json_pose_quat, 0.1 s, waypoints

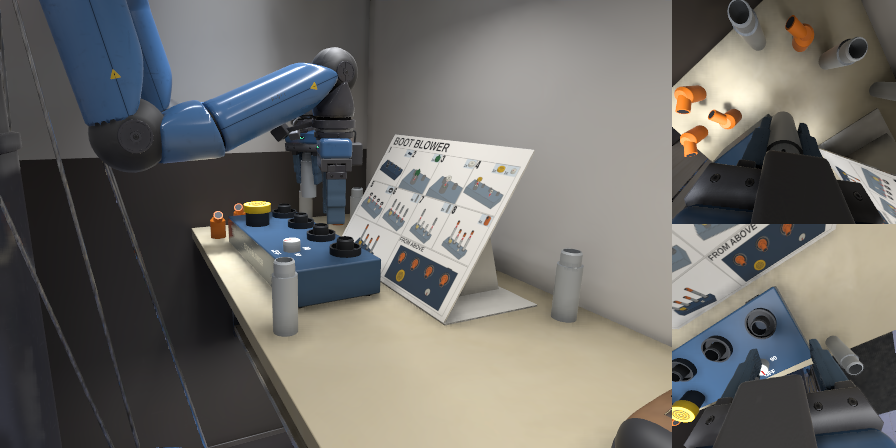R 442 -115 157, 0 0 -100, -16 -99 -1, 70. L 490 303 151, 9 11 -99, 78 -63 0, 38. Base. Camera 239 -887 330, 25 94 -24, 97 -26 1
{"right": {"position": [0.442, -0.115, 0.157], "rotation": [0.002, -0.997, 0.080, -0.001], "gripper": 0.070}, "left": {"position": [0.490, 0.303, 0.151], "rotation": [0.030, -0.900, -0.429, -0.067], "gripper": 0.038}, "base": [0.000, 0.000, 0.000]}

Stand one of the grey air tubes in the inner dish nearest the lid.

{"right": {"position": [0.383, -0.182, 0.147], "rotation": [0.000, -0.999, -0.040, 0.000], "gripper": 0.060}, "left": {"position": [0.471, 0.235, 0.191], "rotation": [0.023, -0.927, -0.369, -0.067], "gripper": 0.032}}
